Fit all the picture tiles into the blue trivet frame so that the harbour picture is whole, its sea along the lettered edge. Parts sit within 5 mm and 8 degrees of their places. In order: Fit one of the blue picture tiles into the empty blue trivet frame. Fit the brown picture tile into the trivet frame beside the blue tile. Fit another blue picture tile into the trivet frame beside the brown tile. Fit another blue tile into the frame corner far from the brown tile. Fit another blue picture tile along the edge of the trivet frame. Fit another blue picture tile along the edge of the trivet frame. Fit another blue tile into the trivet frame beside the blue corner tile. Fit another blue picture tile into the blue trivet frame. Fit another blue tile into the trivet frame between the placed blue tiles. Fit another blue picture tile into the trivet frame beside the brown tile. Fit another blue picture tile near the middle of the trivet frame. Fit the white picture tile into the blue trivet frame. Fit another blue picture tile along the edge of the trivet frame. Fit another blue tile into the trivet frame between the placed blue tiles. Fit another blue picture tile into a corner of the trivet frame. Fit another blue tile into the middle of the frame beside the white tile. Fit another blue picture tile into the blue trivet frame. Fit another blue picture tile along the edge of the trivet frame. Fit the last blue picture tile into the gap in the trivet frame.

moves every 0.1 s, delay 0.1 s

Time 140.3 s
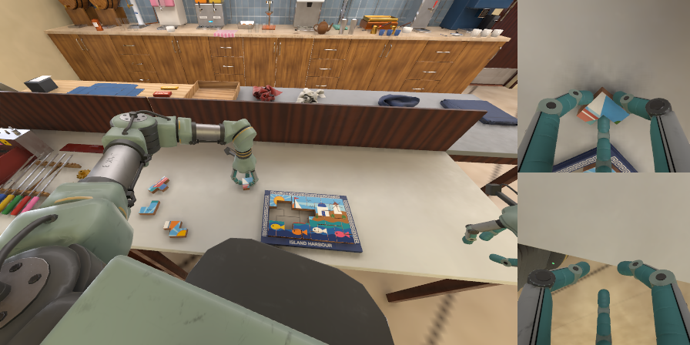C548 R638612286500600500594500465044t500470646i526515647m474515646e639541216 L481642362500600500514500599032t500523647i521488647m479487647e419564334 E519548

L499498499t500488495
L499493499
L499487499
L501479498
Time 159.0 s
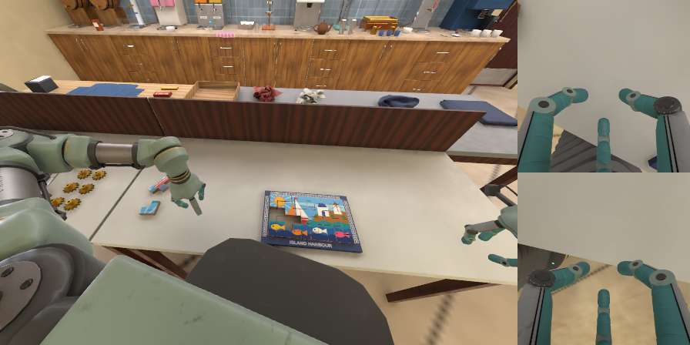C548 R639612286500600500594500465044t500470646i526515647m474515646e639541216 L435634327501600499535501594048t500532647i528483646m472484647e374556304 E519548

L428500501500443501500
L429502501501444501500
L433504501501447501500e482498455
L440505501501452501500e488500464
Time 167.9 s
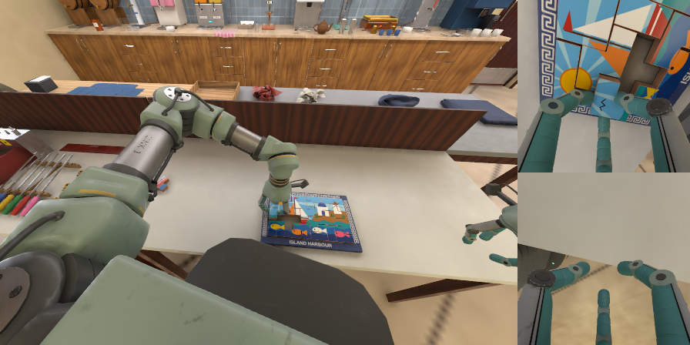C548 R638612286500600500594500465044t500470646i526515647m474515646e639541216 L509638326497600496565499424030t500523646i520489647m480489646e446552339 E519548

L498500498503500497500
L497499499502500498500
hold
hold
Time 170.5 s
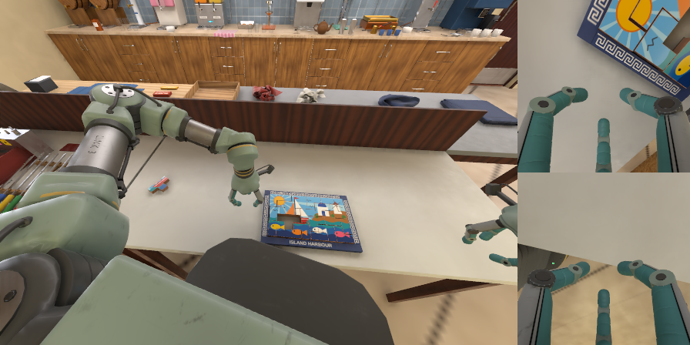C548 R638612286500600500594500465044t500470646i526515647m474515646e639541216 L482633333502600500585498448050t500533647i529484647m471484647e418548335 E519548

L419499520500473501500
L419499520500473501500
L419499521500473501500
L419499521500473501500
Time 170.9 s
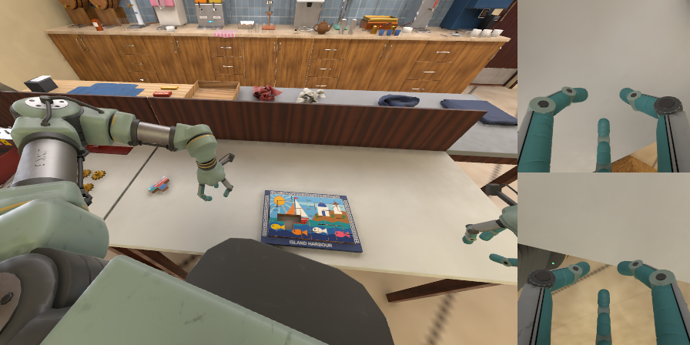C548 R638612286500600500594500465044t500470646i526515647m474515646e639541216 L452633341501600500598499480050t500533647i529484647m471484647e392549321 E519548

L418499521500473501500
L419499521500473501500e466501461
L419500521501474501500
L420502521501474501500
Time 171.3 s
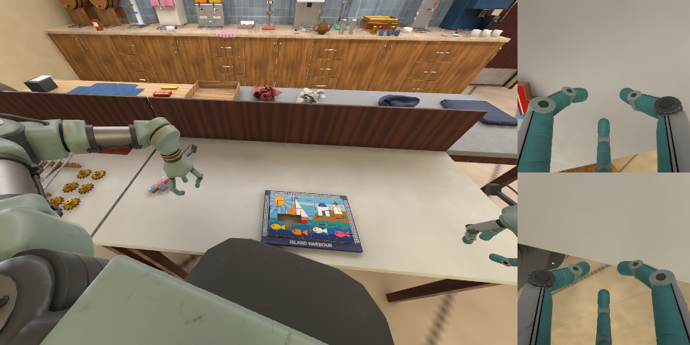C548 R639612286500600500594500465044t500470646i526515647m474515646e639541216 L423633349501600500599499514050t500533647i529484647m471484647e375550305 E519548

L424504519500475501500
L432505517500477500500
L451505512500484500500
L471505507500490501500
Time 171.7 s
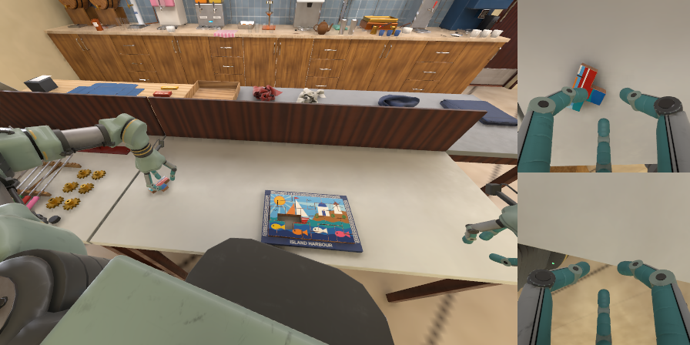C548 R639612286500600500594500465044t500470646i526515647m474515646e640541216 L396634356501600500590499543050t500533647i529484647m471484647e368552296 E519548

L488503503
hold
L500499499501500500500
hold
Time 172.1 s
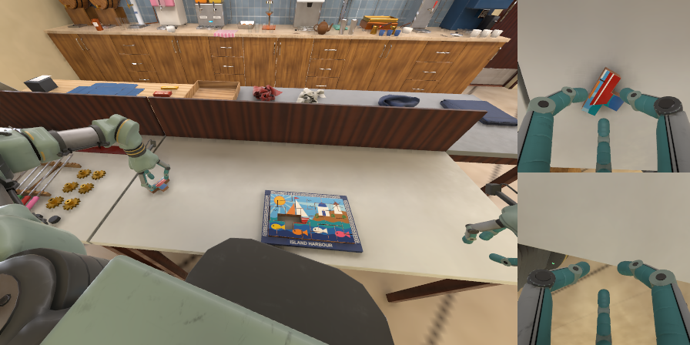C548 R639612286500600500594500465044t500470646i526515647m474515646e639541216 L391636357500600500588500548050t500533647i529484647m471483647e368553295 E519548

hold
L499502499
L498507498
L499511498
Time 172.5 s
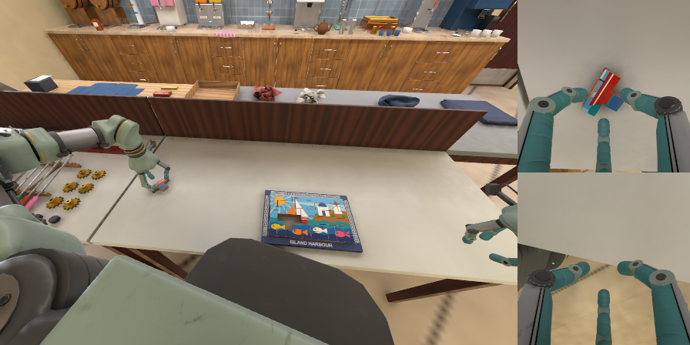C548 R639612286500600500594500465044t500470646i526515647m474515646e639541216 L391637357500600500588500548050t500533647i529484647m471483647e367553295 E519548

L500511499500501500500
L500510499
L500508499
L500505499
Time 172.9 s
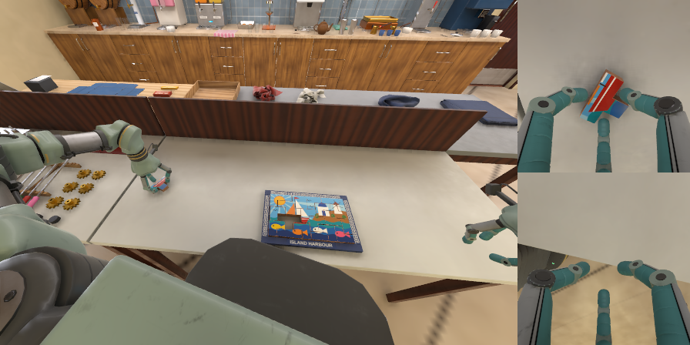C548 R639612286500600500594500465044t500470646i526515647m474515646e639541216 L391641357500600500588500547050t500533647i529484647m471483647e368554296 E519548

L500502500
L500500499
hold
hold
hold
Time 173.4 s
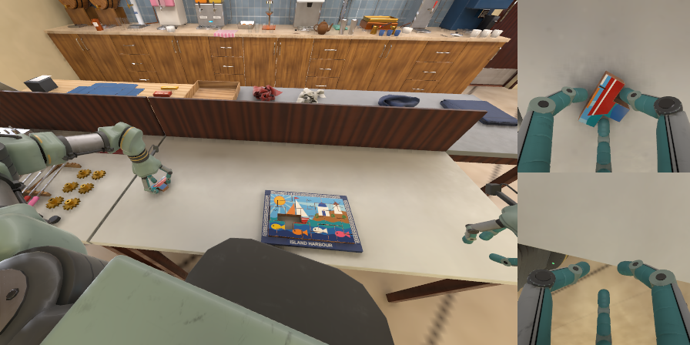C548 R639612286500600500594500465044t500470646i526515647m474515646e639541216 L391642357500600500588500547050t500533647i529484647m471483647e368554296 E519548

hold
hold
L501499499
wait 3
Lt500495500i497502500m504502500
L500498498t500494500i496502500m505503500
Lt500494500i496502500
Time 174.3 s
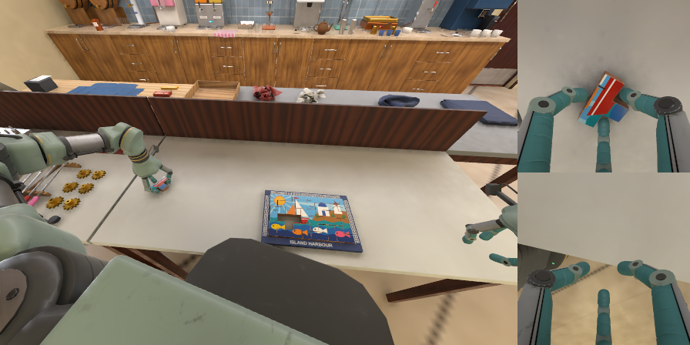C548 R639612286500600500594500465044t500470646i526515647m474515646e639541216 L391642357500600500588500547048t500532647i528484647m472484647e368554296 E519548

Lt500494500i496502500m505503500
Lt500494500i496502500m505503500
Lt500494500i499500500m505503500
Lt500500499m505503500
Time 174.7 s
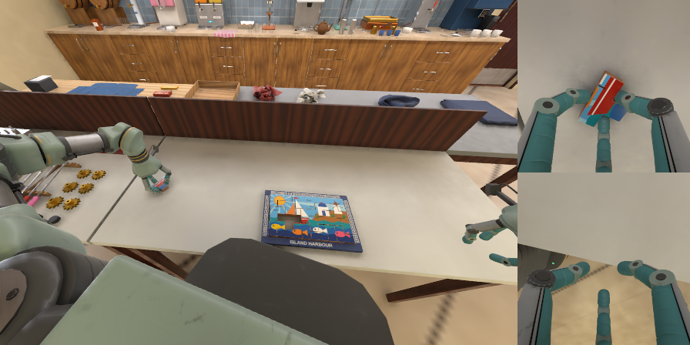C548 R639612286500600500594500465044t500470646i526515647m474515646e639541216 L391642356500600500588500547036t500525647i524486647m478487647e368554296 E519548

Lt500498499i499502499m502501499
Lt500493497i492506497m507504497
Lt500488496i486508495m512506494
L500498499t500485494i482510492m516509492
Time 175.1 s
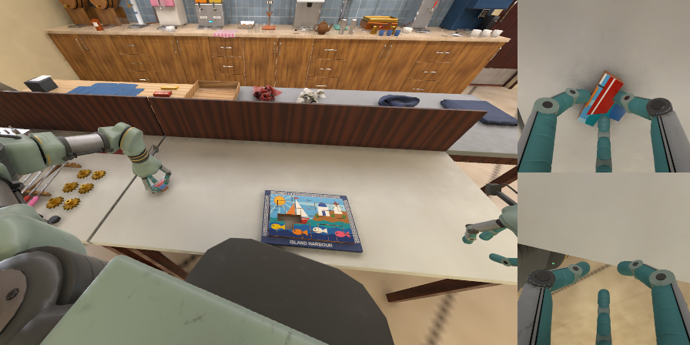C548 R639612286500600500594500465044t500470646i526515647m474515646e639541216 L391642356500600500588500547034t500523647i525486647m480489647e368554296 E519548

L500493499
L501487499t500491496i488508495m511506495
L503479499
L509475497500502500500t500491497
